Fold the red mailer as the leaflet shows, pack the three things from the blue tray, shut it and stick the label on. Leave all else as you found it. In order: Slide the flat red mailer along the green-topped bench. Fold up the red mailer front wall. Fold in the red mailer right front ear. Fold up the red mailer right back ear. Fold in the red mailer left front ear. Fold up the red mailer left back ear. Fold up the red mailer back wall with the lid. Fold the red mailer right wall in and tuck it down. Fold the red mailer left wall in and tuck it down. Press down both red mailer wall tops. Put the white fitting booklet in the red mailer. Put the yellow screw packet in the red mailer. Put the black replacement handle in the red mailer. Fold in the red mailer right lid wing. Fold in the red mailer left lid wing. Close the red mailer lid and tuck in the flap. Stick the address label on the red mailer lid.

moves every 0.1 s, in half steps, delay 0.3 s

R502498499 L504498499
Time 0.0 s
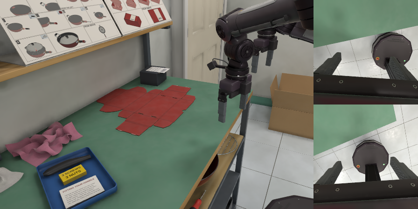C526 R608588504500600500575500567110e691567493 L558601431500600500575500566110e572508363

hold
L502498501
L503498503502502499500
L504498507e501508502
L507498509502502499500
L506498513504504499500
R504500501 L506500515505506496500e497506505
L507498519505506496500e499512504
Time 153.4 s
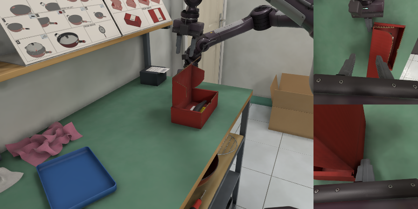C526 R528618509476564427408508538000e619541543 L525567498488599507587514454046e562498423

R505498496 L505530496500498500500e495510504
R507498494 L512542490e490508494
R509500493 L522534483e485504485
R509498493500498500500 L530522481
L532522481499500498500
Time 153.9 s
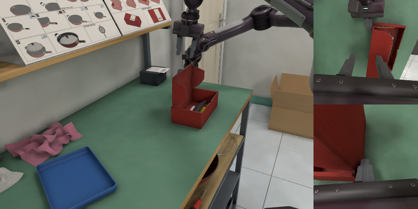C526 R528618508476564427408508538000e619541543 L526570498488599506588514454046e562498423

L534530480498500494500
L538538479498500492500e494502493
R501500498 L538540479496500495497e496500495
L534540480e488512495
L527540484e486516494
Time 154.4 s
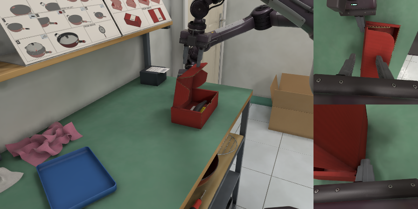C526 R529618508476564427407508537000e620541543 L533578494489599506588512454046e557498417

L516538489503500503500
L510534493504500507500
L509532493505500509500
L509532493505500511500
L509530493508500512500
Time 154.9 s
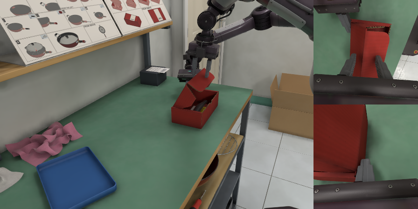C526 R529618508476564427407508537000e619541543 L541589490490599505588511455043e554500414

L507528494509500516500
L507524494510500520500
L505518496511500518500
L501508498507500510500
hold
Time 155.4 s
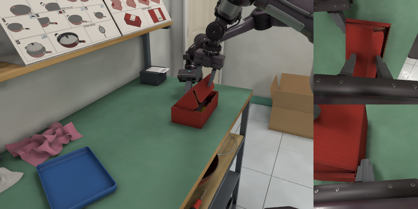C526 R529618508476564427407508537000e619541543 L544597489481598510587521455043e552502412

hold
L500508500506502513500
L502516499511504524500
L504520499513502525500
L503520497516500527500e510502520
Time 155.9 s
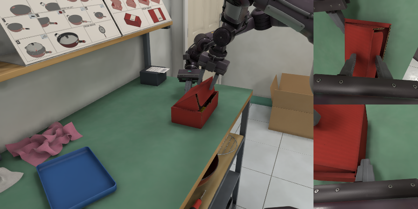C526 R529618508476564427407508537000e619541543 L545599488474595514585530456043e552502411

L503522497516500529500
L503518497514500527500
L501510498509500516500
L498502499504500507500
hold
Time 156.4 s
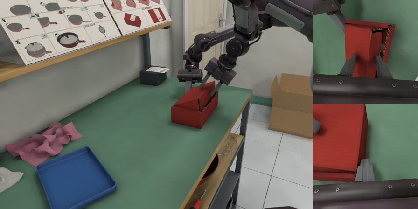C526 R529618508476564427407508537000e619541543 L547605488452584527573555460043e555502417

hold
L498498499495500491500
L501496498488500480500
L501496498487500475500
R503496503 L503498497486500473500
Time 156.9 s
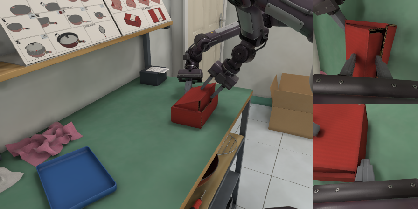C526 R529618508476564427407508537000e619541543 L547606487449581528571558461044e554503417

R502484537 L503500497484500471500
R506470573503502503500 L503502497482500468500e493512498
R518458578513506509500 L503502495480500466500
R532452570525510514524e565450538 L505502495480500466500
R536446562530512517500 L509510493482500468500
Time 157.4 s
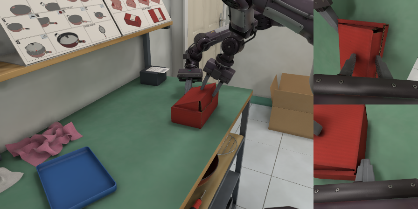C526 R529616514476564427408507537000e620539544 L548605487471594516583533455043e551504413

R531450560529512515500 L510516493485500471500
R516464549529512515500 L510520493491500482500
R501476539530512517500 L507522494
R491484534530510517500 L505520495
R487486535529510515500 L503516495
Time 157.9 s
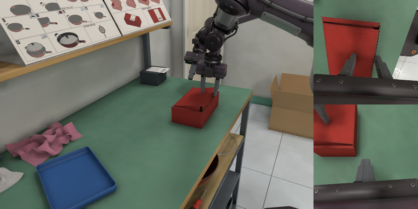C526 R536605531462574444411488545000e637529552 L550607486497600501588503452043e550508416

R486486537529512515500
R486486537530512517500 L501498496500500500477
R486486537530512517500 L496462493
R486488537530512517500e506494500 L484426488501500498500
R485486535530512517500 L457430473509500495500
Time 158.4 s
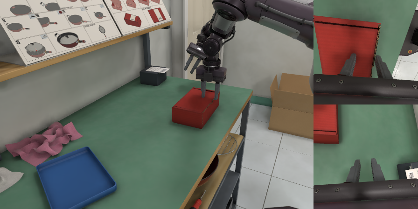C526 R533600544444578473421460547024e647526554 L551611486500600500588501452043e550511416

R485484535530512517500 L432456457517500493500
R483488534530514517500 L415476449521500492500e470496411
R483488534530512517500 L411484448521500492500
R486488537530512517500 L415486451519500493500
R486488539530512517500 L423486455517500493500
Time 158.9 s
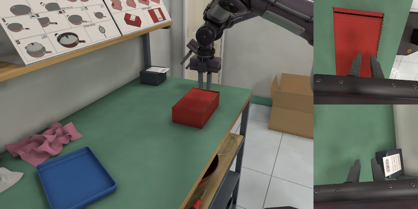C526 R529597555430572502435436541024e650525555 L539598479503600509588501452020e545505399

R486486539530512517500 L454490469512500497500
R487486535527512515500
R493492521517508510500
R500496506
hold
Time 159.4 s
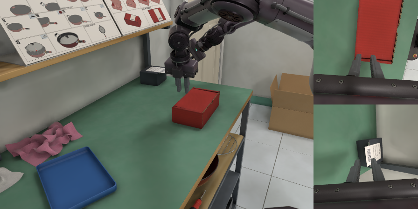C526 R524594564423558526448419528024e650527555 L521595469509597523588503452020e542507384

hold
hold
hold
R501496496 L499498496
hold
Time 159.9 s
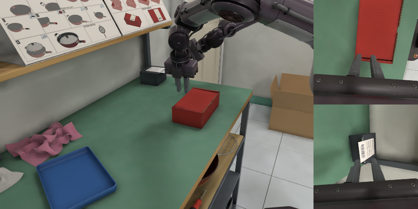C526 R523593567421553533453415524024e649527555 L521595469509597523588504452020e542507384

hold
hold
R488520503504494513500 L501498498
R479540514508488527500e488554503
R477552521509484533500e484568502
R473546522510486535500e473572493
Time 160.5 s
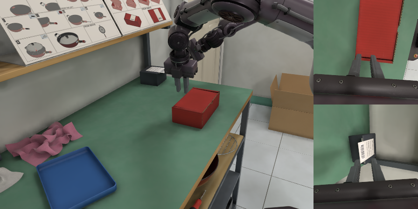C526 R523593567420551532454414523024e649529555 L521595469508597523588504452020e542507384

R464546519512488534500
R453542517513492532500
R448526515510496520500
R454508515
R476496509
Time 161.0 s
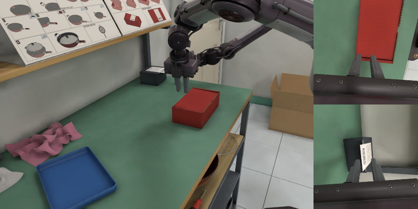C526 R515605573407526526476404512024e643544554 L521594469508597523588504452020e542507384

hold
hold
R502498499500500500476
hold
hold
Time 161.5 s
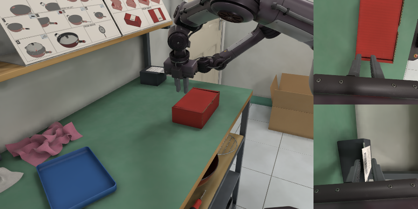C526 R506609576405517525485402508024e633552549 L521595469508597523588504452020e542507384

hold
hold
hold
hold
hold
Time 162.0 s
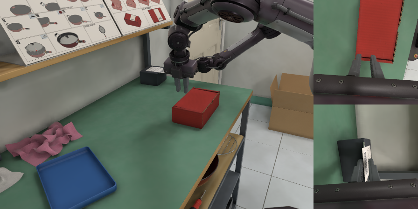C526 R506609576405517525485401508001e633552549 L521595469509597523588504452020e542507384

R505492496
R509476493
R525444485
R540422472
R544434450e549460519
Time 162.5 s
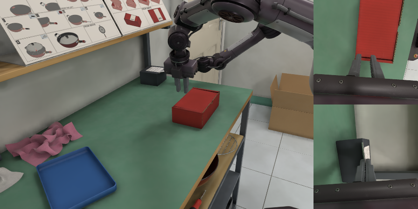C526 R506608576405517525485401508000e633551549 L521595469509597523588503452020e542507384

R541462424e532472512
R537484411500502500500
R535494405
R535500403
R535498403
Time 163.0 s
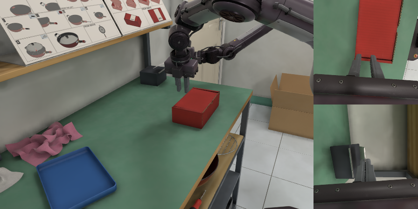C526 R515594566405517525485402508000e646541555 L521594469508597523588504452020e542507384

R537498404e491502498
R537500404500502500500e482508497
R535500403e480528495
R535500403e479536493
R535498405501502502500e463532488
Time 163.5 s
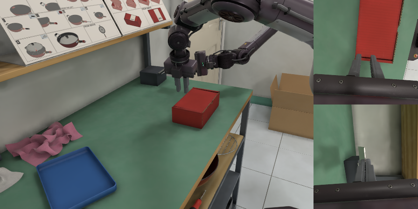C526 R526593538405517526485402508000e649542555 L521594469509597523588504452020e542506384

R535498405e447534482
R535500403e442552473
R533500405e446572463
R529498425501502502500e458572462
R522498444e471566465
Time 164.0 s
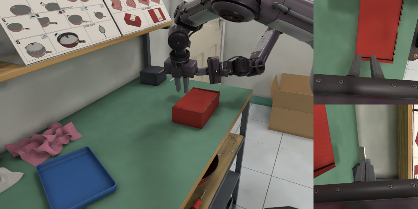C526 R536594512405517528485402509000e639553551 L521595469509597523588504452020e542507384

R517498451e484564465
R519500449e513590457
R523510448e544616442
R526524447502502499500e555616430
R523522456e543584440
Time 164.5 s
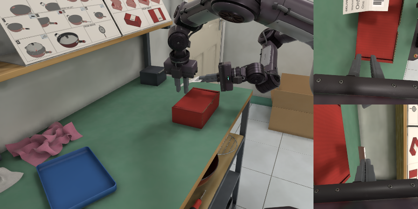C526 R541594495406517528485402509000e632568543 L521595469509597523588504452020e542507384

R512510478e520538469
Re505508495
hold
hold
hold
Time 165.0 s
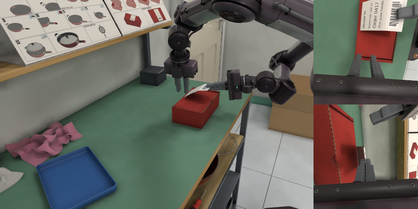C526 R547598484406517529485402508000e643592529 L521595469509597523588504452020e542507384

R503498497
R504500499
hold
hold
hold
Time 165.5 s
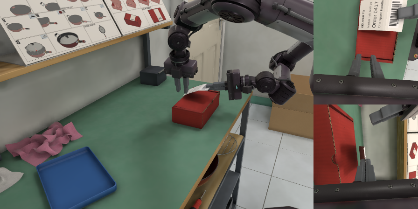C526 R546598484406517529485402508000e643592529 L521595469509597523588504452020e542507384

R506512498e513506494 L518510534488500503480
R510526497e528516488 L532520570477502508500
R511532501e533520484 L541524586472502512500
R511530501e531518485 L540528582472502512500
R507516496e518510491 L536544569482502509500
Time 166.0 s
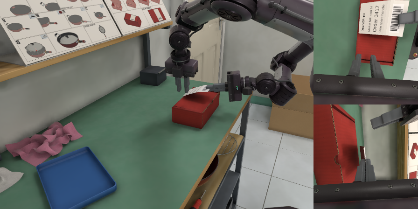C526 R547601483406517529485402508000e646594528 L523597476506599515587502452020e544506397

R503504495 L530560554493502504500
R500500494500500500500 L516550527
L505530505
L501514496
L501510496
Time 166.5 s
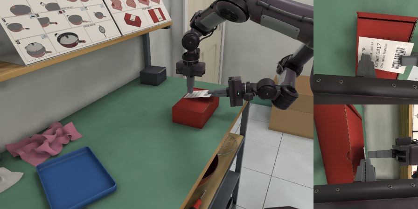C526 R548605484406517529485402509000e651597526 L532609493501600500587499450000e553514424

hold
hold
R501496498500500500513
hold
hold
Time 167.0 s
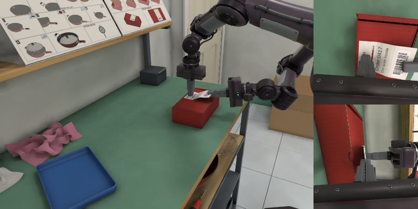C526 R548605484406517529485402509000e651596526 L532610493500600501587500450000e553515424

R503498497
hold
hold
R517496493e515506494
R543492484e543520482
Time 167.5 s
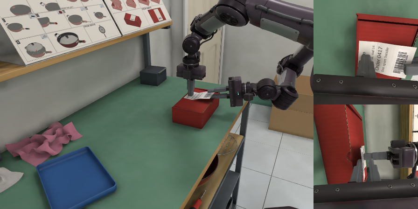C526 R548605484406517529485402509013e651596526 L532610493500600501587500450000e553515424

R565486496498496501500e579508498
R563482532498490501500e604466545 L499510496
R549480561495484497500e597418585
R535482573491484492500e576382601
R524480576488486489500e563356597 L499504496
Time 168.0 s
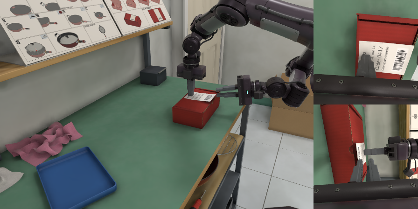C526 R558603484405518527484402509013e660599524 L532610493500600501587500450000e553515424

R512478578487488485500 L499490496
R506478579486490481500 L517486485500500500500
R508478581486492479500 L549488467e487476470
R512478580486492479500 L556500463
R513478582484492480500 L531510479
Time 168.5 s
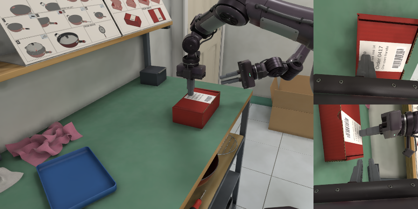C526 R565597507405531511471406517013e685557550 L533609493500600500587500450000e553514423

R508486566487494483500 L509518493
R503496532 L500518500
L500514500
hold
L499506498
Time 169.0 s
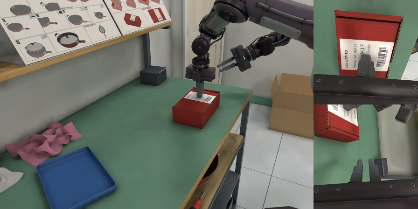C526 R567593525411545502457413525013e696534548 L540611488500600500587500450000e550512418

L499490498
L518482489
L550486469
L554500464
L529512479
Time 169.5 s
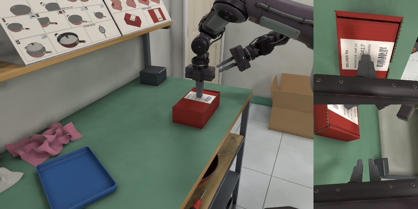C526 R566593525411545502457413525013e696534548 L540610488500600500587500450000e550512418

L509520493
L500520500e503506512
R500500500 L498514501
hold
L498504499
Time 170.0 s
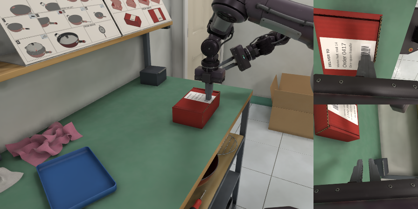C526 R567593524411545502457413525013e696534548 L549611483500600500587500450000e548511414

L498488499
L482480509
L453484526
L431494536
L427498542
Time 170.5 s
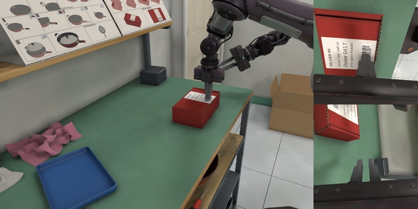C526 R566593525411545502457413525013e696534548 L547609484500600500587500450000e549510415

L443502533
L473508514
L496514499
L500514494
L502514493
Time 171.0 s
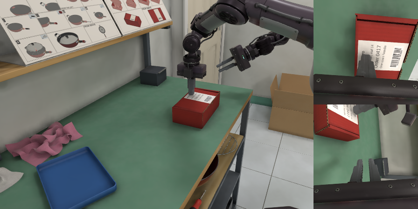C526 R567593525411545502457413525013e696534548 L532610493501600500587499450000e553515424

hold
hold
hold
hold
hold
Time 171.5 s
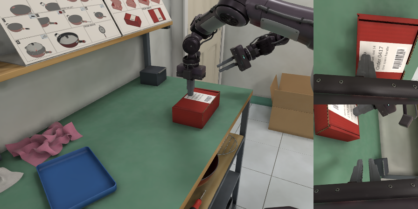C526 R567593525411545502457413525013e696534548 L532610493500600501587501450000e553515424

hold
R498498499
hold
R497500497
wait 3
R499498498500500500537 L503470489
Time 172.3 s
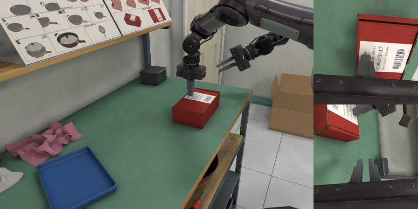C526 R566593525411545502457413525013e695535549 L532610493500600501587501450000e553515424

L502430479499500498540e507452479
L493420454506498498540
L485440425510498499540
L476458409514500498540
R501500496 L471472404515500496540
L469478405513500496528
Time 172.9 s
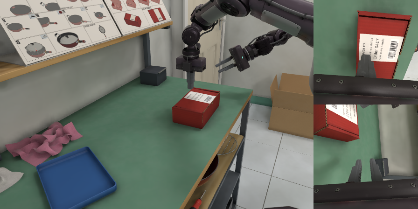C526 R566593525411545502457413525025e695535549 L531599489500600502587501451000e552507417

L471478406513500496500e489494389
L473476406513500496500e499496388
L473476404513500496500e506504390
L470478402513498496500e512510395
L472480410513498496500e514520404
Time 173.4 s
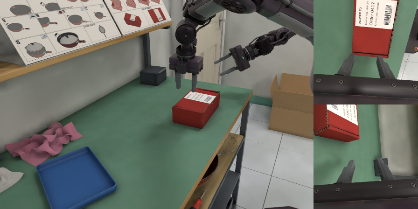C526 R566593525411545502457413525050e696534548 L523591464503599516587505451050e544502383

L484488444e507520444
L496496480
hold
hold
L502498499500500500500
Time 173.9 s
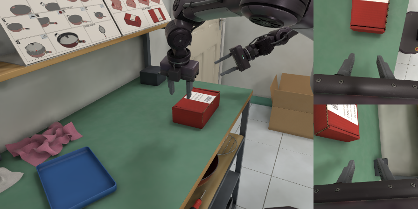C526 R566593524411545502457413524050e696534549 L516586441505596527588509453050e547506356

L501498498
hold
R503498497
hold
hold
